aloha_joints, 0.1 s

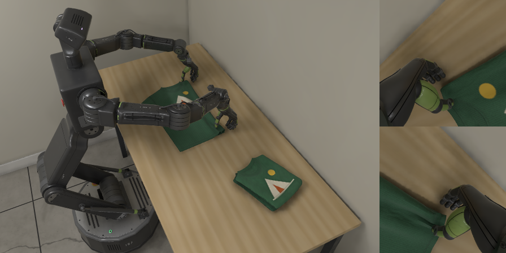R joints 85 30 -104 62 83 -58 35, 609 -214 34, -33 0 -94, 94 1 -33, 52, tips 15 13 125, 21 80 126, 4 80 125, -13 80 122, -27 83 109. L joints 74 30 -81 63 68 -69 35, 607 203 33, -34 -1 -94, -94 0 34, 52, tips 15 -14 125, 21 -80 125, 4 -80 125, -12 -80 122, -28 -82 110. Torso joints 410. Base. Camera -6 -1287 1261, 27 65 -71, 91 -41 -3
[1.285, 0.521, -1.422, 1.096, 1.178, -1.203, 0.617, 0.54, 0.015, -0.014, 0.125, 0.021, -0.080, 0.125, 0.004, -0.080, 0.125, -0.012, -0.080, 0.122, -0.028, -0.082, 0.110, 1.477, 0.526, -1.808, 1.077, 1.457, -1.018, 0.616, 0.54, 0.015, 0.013, 0.125, 0.021, 0.080, 0.126, 0.004, 0.080, 0.125, -0.013, 0.080, 0.122, -0.027, 0.083, 0.109, 0.410, 0.000, 0.000, 0.000]

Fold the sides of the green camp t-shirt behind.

[1.289, 0.510, -1.419, 1.075, 1.181, -1.203, 0.605, 0.55, 0.015, -0.013, 0.125, 0.021, -0.081, 0.125, 0.004, -0.080, 0.125, -0.012, -0.080, 0.122, -0.027, -0.082, 0.109, 1.477, 0.519, -1.804, 1.060, 1.462, -1.021, 0.605, 0.55, 0.015, 0.013, 0.125, 0.021, 0.080, 0.126, 0.004, 0.080, 0.126, -0.012, 0.081, 0.122, -0.027, 0.083, 0.109, 0.410, 0.000, 0.000, 0.000]
